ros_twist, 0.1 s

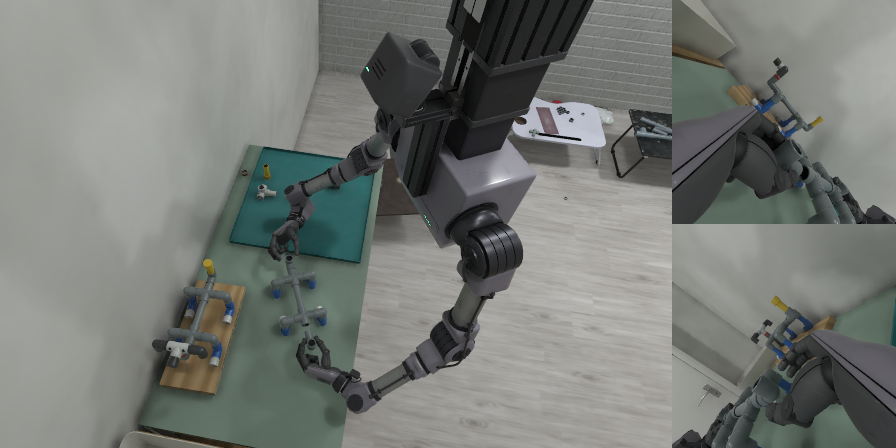R 380 -230 106, 7 100 0, 100 -7 1, 46, tips 15 16 125, 23 78 125, 5 77 125, -11 40 66, -27 38 60. L 405 91 105, -8 -100 0, -100 8 0, 20, tips 15 -27 124, 22 -62 125, 5 -63 125, -12 -43 56, -28 -41 51. Base. Camera 539 560 1428, -22 -53 -82, -94 35 3

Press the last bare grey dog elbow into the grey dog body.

right_twist: {linear: {x: 0.006, y: 0.085, z: -0.001}, angular: {x: 0.00, y: 0.00, z: 0.00}}
right_gripper: {position: 0.039}
right_thumb: {thumb_x: 0.000, thumb_y: 0.014, thumb_z: 0.000}
right_index: {index_x: -0.001, index_y: -0.015, index_z: 0.000}
right_middle: {middle_x: 0.000, middle_y: -0.017, middle_z: 0.000}
right_ring: {ring_x: 0.000, ring_y: 0.000, ring_z: 0.000}
right_little: {little_x: 0.000, little_y: 0.000, little_z: 0.000}
left_twist: {linear: {x: 0.004, y: -0.029, z: 0.004}, angular: {x: 0.04, y: 0.00, z: 0.00}}
left_gripper: {position: 0.006}
left_thumb: {thumb_x: 0.000, thumb_y: 0.000, thumb_z: 0.000}
left_index: {index_x: 0.000, index_y: 0.000, index_z: 0.000}
left_middle: {middle_x: 0.000, middle_y: 0.000, middle_z: 0.000}
left_ring: {ring_x: 0.000, ring_y: 0.000, ring_z: 0.000}
left_little: {little_x: 0.000, little_y: 0.000, little_z: 0.000}
cmd_vel: {linear: {x: 0.000, y: 0.000}, angular: {z: 0.00}}
